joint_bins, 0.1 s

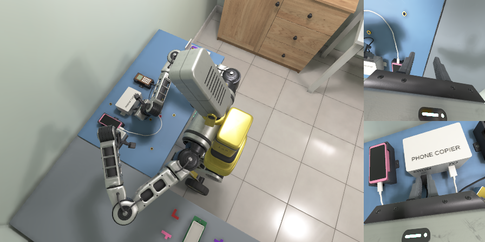R joints 85 4 -100 103 -140 90 103, 457 62 42, 68 0 -73, 0 -100 0, 15. L joints 107 72 -88 120 -76 103 -131, 351 300 169, 0 0 -100, 0 100 0, 49. Torso joints 319. Base. Camera -24 397 1151, 18 -34 -92, -88 -48 0

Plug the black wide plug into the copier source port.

128 129 128 126 128 126 127 0 128 128 128 128 128 128 128 113 128 128 128 128
